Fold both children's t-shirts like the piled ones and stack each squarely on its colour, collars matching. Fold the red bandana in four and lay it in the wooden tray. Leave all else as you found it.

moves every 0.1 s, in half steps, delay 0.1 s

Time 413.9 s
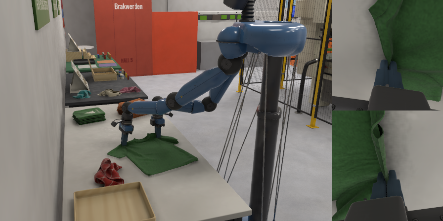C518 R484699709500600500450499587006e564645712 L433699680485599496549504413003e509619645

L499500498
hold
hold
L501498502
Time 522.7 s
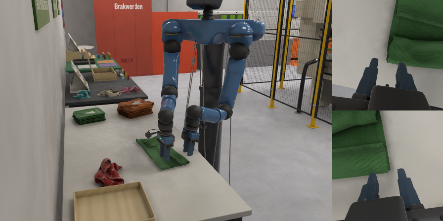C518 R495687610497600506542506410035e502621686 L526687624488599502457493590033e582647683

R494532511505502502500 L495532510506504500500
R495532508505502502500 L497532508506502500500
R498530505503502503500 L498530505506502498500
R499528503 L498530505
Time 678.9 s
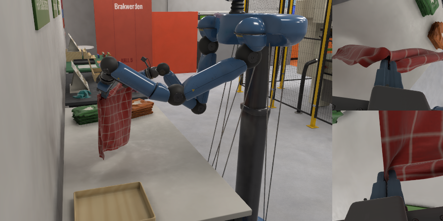C518 R438603694406531517482500402006e546643697 L423603611475575562538448577002e509595585

hold
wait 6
R497500499 L499500498
R493500498 L499502498500498500500
R486502497 L500506496500496500500
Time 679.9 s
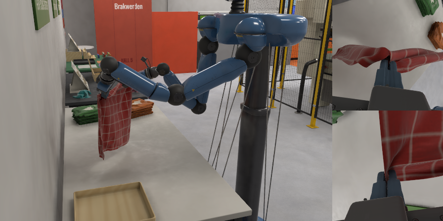C518 R438603693406531517482500402006e546643696 L423603611475575562538448577002e509595585

R479502495499498498500 L500510494498494501500
R474502495 L500510494499492503500
R474502495 L500510494501492502500
R476502492 L500512494500494500500
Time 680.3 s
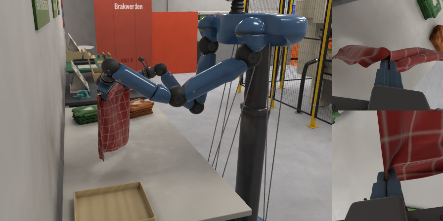C518 R433604693407532516483500401006e542643696 L423605610472575560535449579002e510597585

R476502492500498500500 L498510494498494501500
R474502493 L498512494498494501500
R474502493499498498500 L500512494499494503500
R476504492 L500510494501492502500
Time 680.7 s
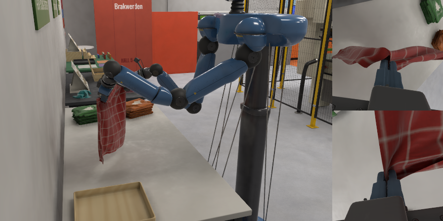C518 R428604691406532515484500401006e538642695 L423608609469575559531450581002e511600585

R476502492500498500500 L500510494500492500500
R474502493 L500512494498494501500
R474502495500498500500 L500512494499494503500
R474504495499498498500 L498510494501492502500
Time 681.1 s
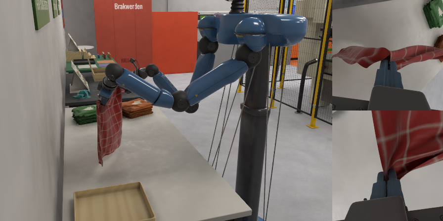C518 R422605689406533514485500401006e533641694 L422610607465575557527450582002e513603585

R476504492 L498510494500492500500
R476502492 L500512494498492501500
R474502493500498500500 L500512494498494501500
R476502494 L500510494498494501500
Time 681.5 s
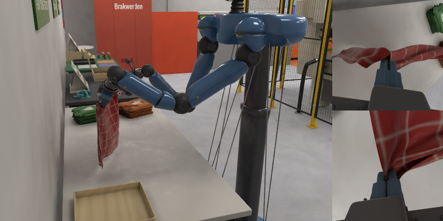C518 R416606688407534513486500401006e529639693 L422613606461575554523451584002e515605585

R479502495499498498500 L500510494500494500500
R483502496 L500506496501494502500
R490500497 L501504497
R502504499 L506506500
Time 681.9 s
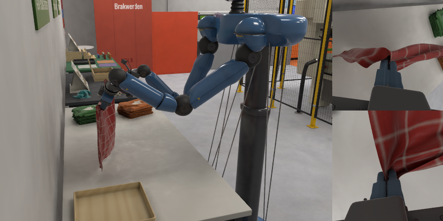C518 R411607687407535512488500401006e525638693 L422615605459575552519451585002e517607585

R513512501 L513512501499500498500
R525522503501500497500 L525520503499498496500
R534530506500502496500 L534528506497498497500
R541532506500502494500 L539532506497500497500
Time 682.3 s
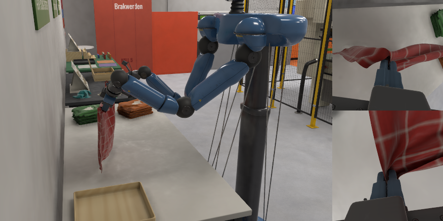C518 R413610687407535512488500401006e528639693 L424618605459575552518451585002e519611585

R543534507500502494500 L541532506499500496500
R545534506498502494500 L543532505499500496500
R545534506498502494500 L543532507498500494500
R545532506500502494500 L543528507
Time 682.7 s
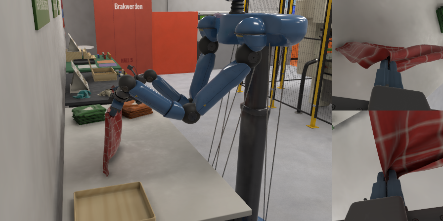C518 R422617688409539513486500401006e538642695 L433625606460577550516452586002e526618587

R545530506 L545528506499498496500
R545528506500500496500 L545528506498498494500
R548528507498502494500 L545526506
R548528507498502494500 L545526506497500497500
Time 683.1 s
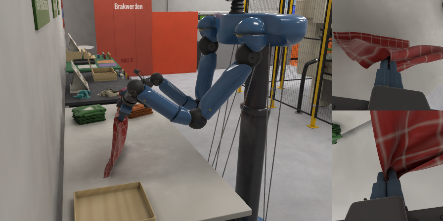C518 R432624689411543513485500401006e549644697 L443632608463579549514453587002e534625589

R547528505500502494500 L545526506498500494500
R547528505500502494500 L545526506498500494500
R545528506500502494500 L543526507499498496500
R545528506500502494500 L543526505499498496500
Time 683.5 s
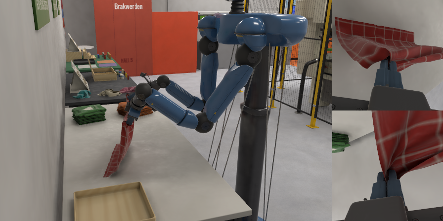C518 R443630691413547514484500401006e560644700 L453638609465581547512454588002e542631590

R545530506498502494500 L543526505496500495500
R543530507498502494500 L543528505496500495500
R543530507500502494500 L541528506498500494500
R543530507499502492500 L539528506498500494500
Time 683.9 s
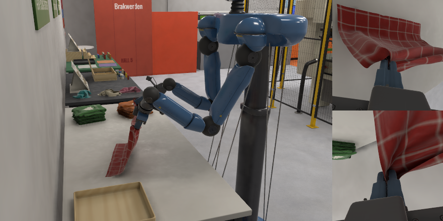C518 R453637692415551515482499402006e571643703 L462644610467583545510456589002e550635592

R543530507499502492500 L539528506498498494500
R543532505499502492500 L541528506496498495500
R543532505498502494500 L540528504496500495500
R541532506498502494500 L538530505498500494500
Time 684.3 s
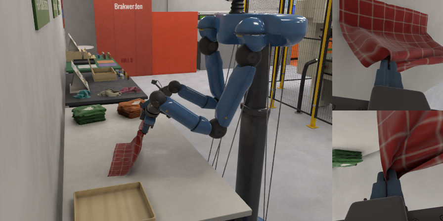C518 R462644694419556516481500402006e581641707 L471650611470585543507457590002e558639593

R541532506499502492500 L536530505498498494500
R541534506499502492500 L536530505498498494500
R542536508499502492500 L536530505496500495500
R543536507499502492500 L536532505495500493500
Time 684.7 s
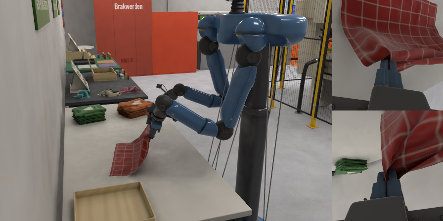C518 R471651695422560516479500402006e590638711 L479657613473587542505458591002e566641594

R543538505499502492500 L538534505497498493500
R541540506497502493500 L538536505497498493500
R541540506496504491500 L536536505495500493500
R541540506498504490500 L536536505495500493500
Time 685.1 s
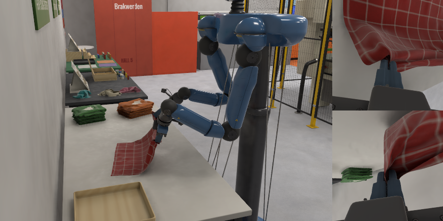C518 R481659696426565517478500402006e598633715 L487664614477589539502460592002e574643595

R541540506498502490500 L534536504496500495500
R541542506498502490500 L534538504496500495500
R538542505497502493500 L534538504497498493500
R536542505497502493500 L532538505497498493500
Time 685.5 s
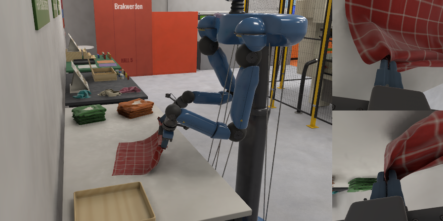C518 R490668697431570517476500403006e603629720 L495672615481591536501463593002e582644596

R538542505498502490500 L532538505495500493500
R536542505498502490500 L531538503495500493500
R534544506499502492500 L529538504496500495500
R534546504497504493500 L527540504496500495500
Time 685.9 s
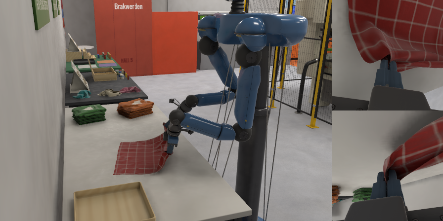C518 R498678699436575517474500403006e607626723 L502681616486593533498466594002e588644596

R534546504496504491500 L527540503495498493500
R531542503498502490500 L525536503497498493500
R527538504499502492500 L522534502498500494500
R523534504497502493500 L520530501496500495500
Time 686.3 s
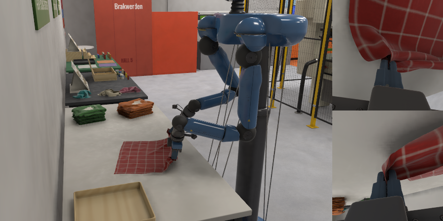C518 R505688699441579517472500404006e608624727 L508690617490595531496468595002e593644596

R520528503498502494500 L516524502
R515520501 L511516502499500496500
R509512501499500498500 L506508500
hold
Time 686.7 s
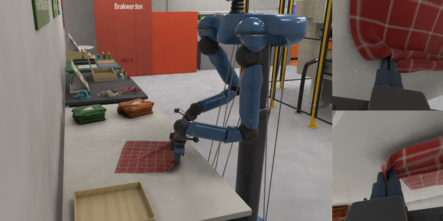C518 R509694700444581517471500404006e608623729 L511695617493595529495470595002e595644596

hold
L500500500
hold
R500500500
hold
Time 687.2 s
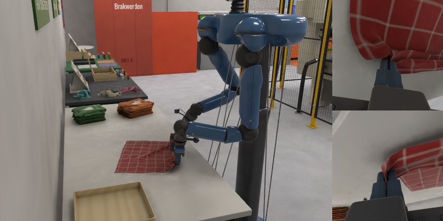C518 R510695700445582517471500404006e608623728 L512695617493595529495470595002e595644596

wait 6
L502502499500500500512
L504506500500500500520
L506506500
L506504500498500501526
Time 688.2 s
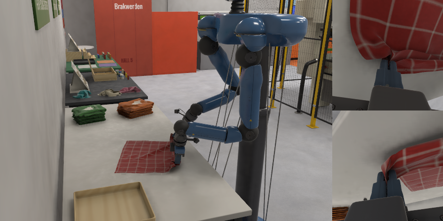C518 R510695700445582517471500404006e608623729 L512696617493595530495470595002e596644596

L508500499
L512496498
L513488495497502499500
L512480493491506499500
